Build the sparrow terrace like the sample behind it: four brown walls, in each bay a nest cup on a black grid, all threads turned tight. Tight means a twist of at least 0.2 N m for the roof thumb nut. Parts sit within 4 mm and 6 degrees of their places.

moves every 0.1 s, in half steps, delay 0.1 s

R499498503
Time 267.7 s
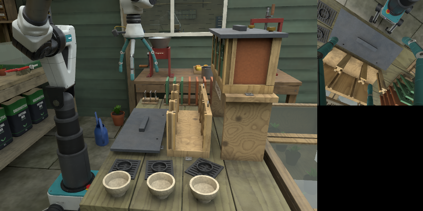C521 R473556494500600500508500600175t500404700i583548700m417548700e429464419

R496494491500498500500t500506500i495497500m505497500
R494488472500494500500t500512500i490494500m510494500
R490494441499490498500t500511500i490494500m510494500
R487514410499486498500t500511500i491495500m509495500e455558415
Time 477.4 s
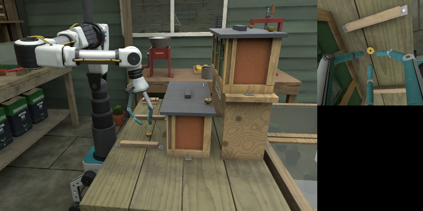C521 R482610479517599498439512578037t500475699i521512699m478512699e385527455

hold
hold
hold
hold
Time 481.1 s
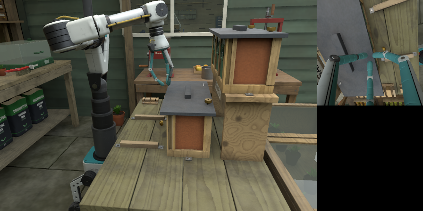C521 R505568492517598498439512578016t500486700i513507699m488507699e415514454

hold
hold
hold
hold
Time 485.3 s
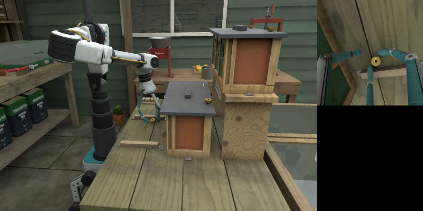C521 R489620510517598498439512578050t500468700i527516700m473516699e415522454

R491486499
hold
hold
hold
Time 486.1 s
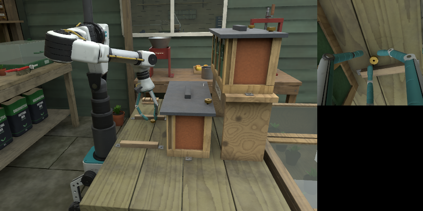C521 R488617510517598497443512581041t500474700i524513700m476514699e412522454

R496478517501542502500t500511497i487493496m512493496
R496478517500544500500t500499500i499500500m501499500
R497478519498546501500i504502502
R497478519498546501500
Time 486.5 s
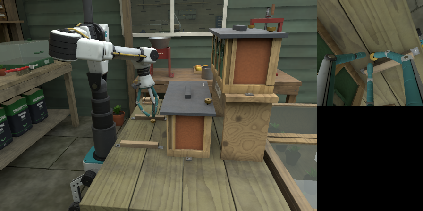C521 R487614512515599494463511592029t500478699i518510698m482510698e416521454

R495480519498546501500m498501501
R496480521500546500500e528490505
R494482522499546498500e529490507
R496488521499544498500e529492507
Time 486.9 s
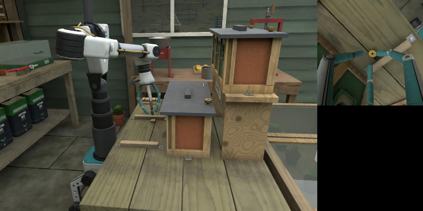C521 R487611514513599490487512598037t500475699i521512700m478512700e421520455

R497506514499532498500e522494506
R501522506500520500500e512502502
R501522502
hold
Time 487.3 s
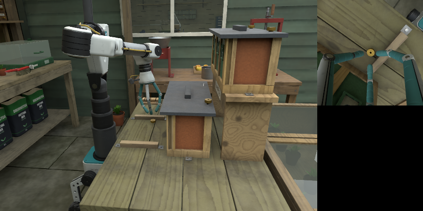C521 R487612516512599487504512599037t500475699i521512700m478512700e426519456

R499504503
hold
hold
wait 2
R500518500
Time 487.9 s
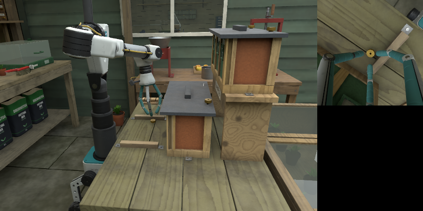C521 R487613516511599488505512599037t500475699i521512700m478512700e427519457

R503536497
R505552496
R505552496t500503500i497498500m503499500
R503540497t500508500i495497500m507496500
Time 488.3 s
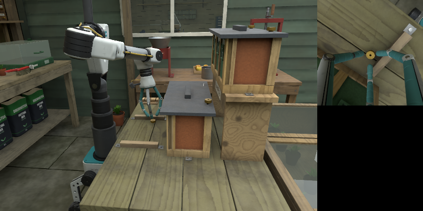C521 R487618515511599488505512599037t500475699i521512700m478512700e428521457

R502522499499500498500t500510500i495497500m504497500
Rt500505500i495497500m504497500
Ri497499499m502499499
Rt500505498i491495497m510495497
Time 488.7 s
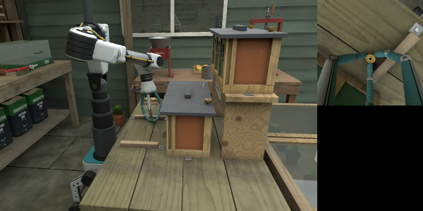C521 R488623515512599487505512599024t500483700i517509700m483509700e429522457

Rt500511496i485492494m516492494
hold
Rm514492495
R497494503t500509497
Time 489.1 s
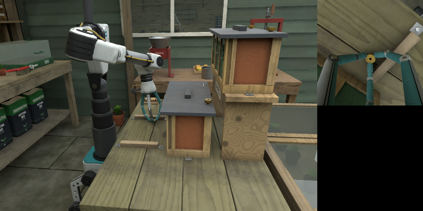C521 R488623515512598487505512599021t500485699i515508699m485509699e429522457

R495476504
R494452507
R494416507
R494386507
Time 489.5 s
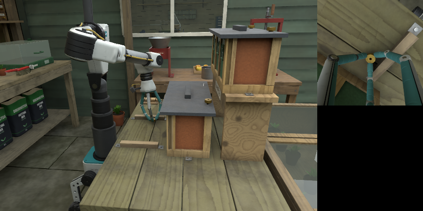C521 R488621515512598487505512599021t500485699i515508699m485509699e428522457

R495366504e469468494
R497356503i485492494m515491494
R502354504500496500500t500511496i483491493m517489493
R508356503501492502500t500513495i481490492m519488492
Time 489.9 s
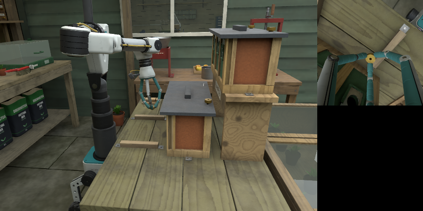C521 R487602515512598487505512599021t500485699i515508699m485509699e424517456

R530364504501480502500t500514495i480489492m520488492
R557376506499472503500
R588396508499464503500
R608412508500462500500e562460523
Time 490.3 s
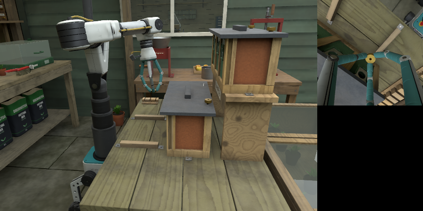C521 R491581516513599489497512599020t500485698i515508699m485508699e425512456

R621430509500460500500e568460527
R628440510500460500500
R633452511499458498500
R639460510499460498500
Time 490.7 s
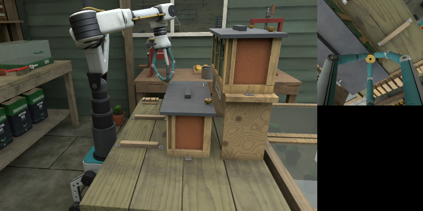C521 R509569517513599492476511596020t500485698i515508699m485508699e437506461

R639470510499460498500t500508498i487492495m514492495
R639480510501460497500t500510497i485491494m516490494
R637496509500460496500t500512496i482490493m519489492e578492549
R629510508500462496500t500514495i480489492m520488491
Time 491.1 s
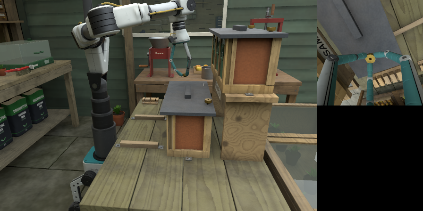C521 R531564518514599495455511589020t500485698i515508699m485508699e451502468

R596528507498470496500
R561538504498478496500m520488492
R528532503
Rt500508497i486493495m514492495
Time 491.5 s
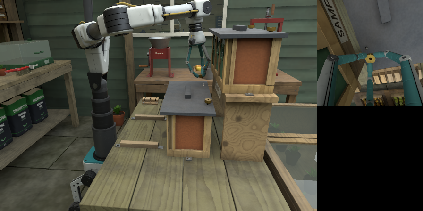C521 R549567519516599498440511580020t500485698i515508699m485508699e461503475

Rt500508498
hold
R497498503499500498500
hold
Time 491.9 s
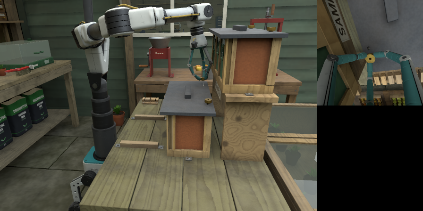C521 R550570519517599498439512578021t500484699i515508699m485508699e461504475

hold
R498498494
R498500486
R499502477
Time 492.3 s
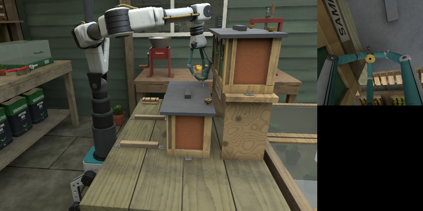C521 R550570519518598498439513578021t500484699i515508699m485508699e461504475

R498504475
R498504479
R499506487
R498510494
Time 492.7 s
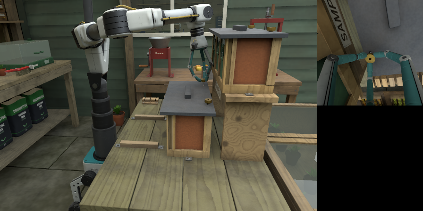C521 R550571515518598498439512578021t500484699i515508699m485508699e460505474

R497514499
R498516501
R499516503
R499514503t500511497i486492495m514491495
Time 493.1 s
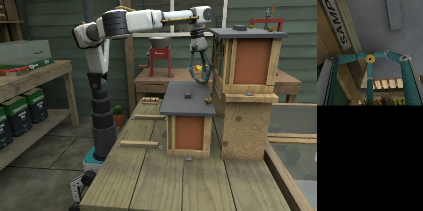C521 R550573514518598498439512578021t500484699i515508699m485508699e459506473

Rt500512496i484491494m516491494
Rt500514495i481491493m518490493
Rt500515495i480490492m518490493
hold
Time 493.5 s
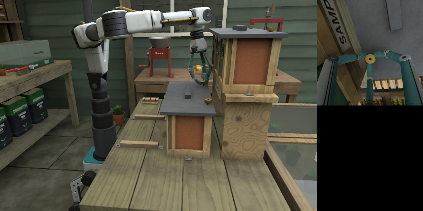C521 R550573514518598498439513578020t500484698i515507699m486507698e459506473

hold
R499498503
R499486503
R498480510
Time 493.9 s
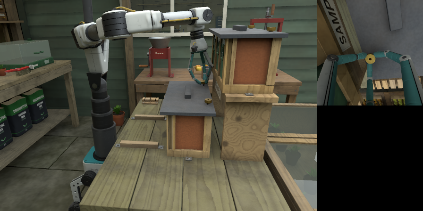C521 R550573514518598498439513578020t500484698i515508699m486507698e459506473

R497476519
R494476527t500509497i486493495m513493496
R494482531
R495490524
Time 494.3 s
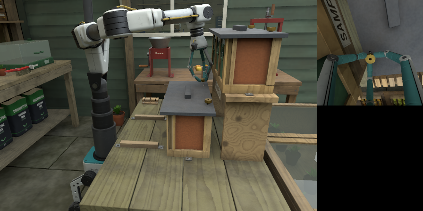C521 R550570517518598498439513578020t500484698i515508699m485508699e460505474

Ri487493495m514492495
hold
R497496503
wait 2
R499498494
R501500487
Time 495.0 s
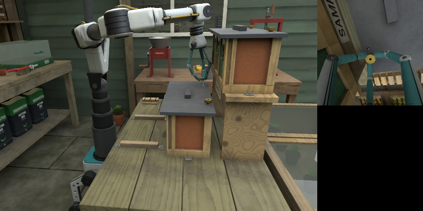C521 R550570519518598498439513578021t500485698i515508699m485508699e461504475

R499504478
R501504478
R499506483
R500506489
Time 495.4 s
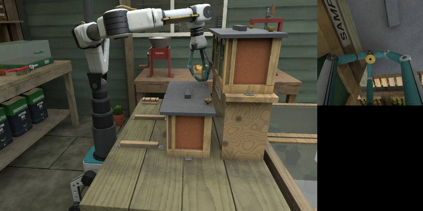C521 R550571516517598498439512578021t500485698i515508699m485508699e460505474

R498510496
R499512498
R498516501
R499516503
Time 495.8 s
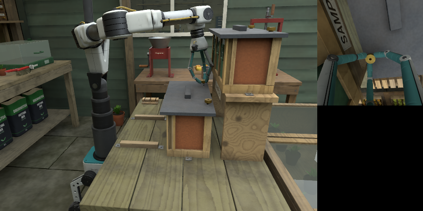C521 R550572514517598498439512578021t500485698i515508699m485508699e459506473

R497512503
Rt500508498i487492495
Rm515493495
Ri488492496
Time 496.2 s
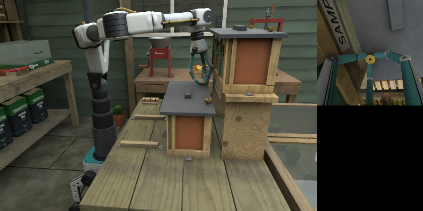C521 R551575514518598498439513578021t500484698i514508699m484508699e459507473

Rt500509497
Rt500510497i487492495m516492494
R496498502500504500500t500513496i484490494m519491493
R498498501504530500500t500514496i482489493m521489492
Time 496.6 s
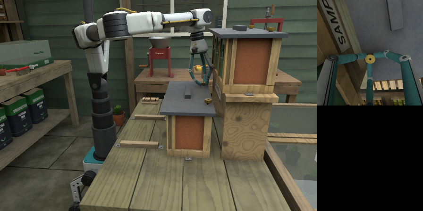C521 R550575514518598498439513578021t500484698i515508699m485508699e459507473

R498498501511560500500
R496498502514584498500e497498499
R496498502516592497500t500510497i486492495m516492494
R496498502513570499500t500503499i495497498m505497498
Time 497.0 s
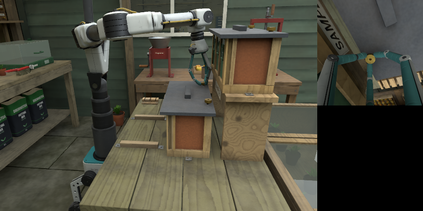C521 R550575514517598498459509591020t500485698i515508699m485508699e460507473

Rt500499500i501500500m499500500
Rt500499500i501500500m499500500
Rt500498500i501501500m499500500
Rt500498500i502501500m499501500
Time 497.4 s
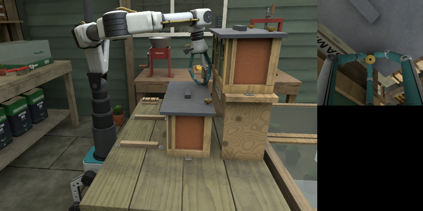C521 R550575514517599498488504599024t500483699i516509699m483509699e459506473

Rt500495500i504502500m497502500
Rt500495501i504502501m497503500
Rt500496501i503502500
hold
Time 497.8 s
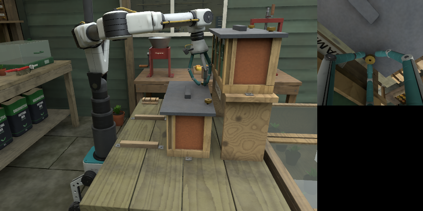C521 R550575514517599498488504599032t500478699i520511699m480511699e459506473

Rt500499500
Rt500499500i500501500m498501500
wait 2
R494474502t500494500i505503500m493503500
R491452504498498501500t500489500i510506500m487507500
R483442507497484503500t500485500i514508501m482510500
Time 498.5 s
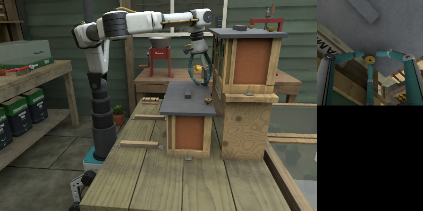C521 R550575514517598498488504599040t500474700i522513699m477514699e459506473

R478448509496468506500t500484500i515508500m478511499
R471462513495456509500t500484500i515508500m475512498
R467472514493452509500t500484500i515508500m481510499
R461478515493450509500t500484500i514509500m491506500
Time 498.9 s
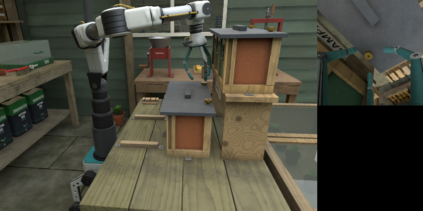C521 R547567515515599499476505597087t500453700i541523700m452527699e459504473

R459482515494448511500t500484500i514509500m494504501
R459486515496448511500t500484500i514508500m492505501e495494498
R459488515496448511500t500484500i515508500m489506501
R457490516498448510500t500484500i515508500m487507501
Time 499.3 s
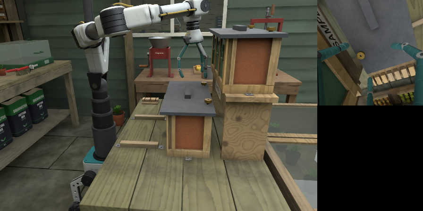C521 R541564517510599499450506586128t500430700i560535700m438536699e458503473

R458492518498448510500t500484500i514508500m486508500
R457496516498448512500t500485500i513508500m487508500
R458500518498448512500
R458504518500448511500
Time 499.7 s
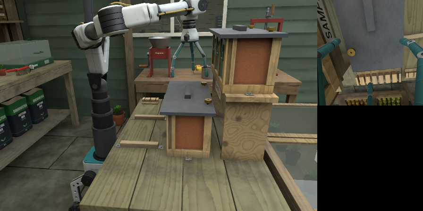C521 R534563519505600500427504569173t500408700i580546700m419547700e456502472

R460508517499448509500
R461514515501448508500
R464520513502448510500
R470528511502448510500
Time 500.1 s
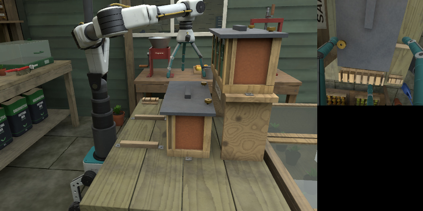C521 R528565522500600500411500546175t500404700i583548700m416549700e456504471

R478534509502448510500e501516497
R485540506503456507500e501516497
R492540506502468506500e501516497
R493530505502480504500e502512499
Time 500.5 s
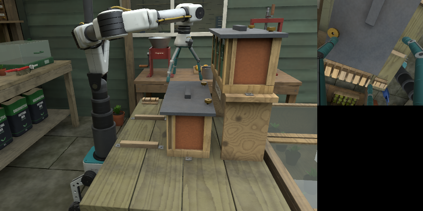C521 R524570523495600501402495519175t500404700i583548700m416549700e456506471

hold
hold
R499500503
hold
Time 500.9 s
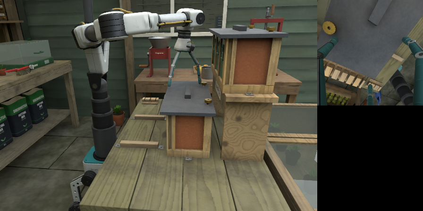C521 R523574523493600501401493511175t500404700i583548700m416549700e456507471

hold
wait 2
R502496495
R511496489
R521496489
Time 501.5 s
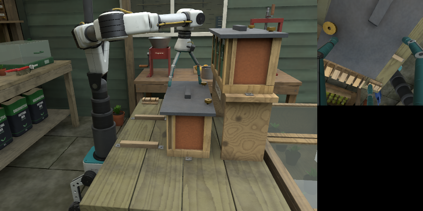C521 R524574523493600501401493511175t500404700i583548700m416549700e456507471

R530498494
R534498492
R532498482
R523500468t500494498
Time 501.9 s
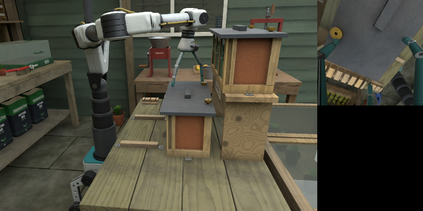C521 R528574521493600501401493510175t500409701i583548700m416549700e458507472

R509500459t500493497
R490500456t500495498
R474498465
R464496483t500503501
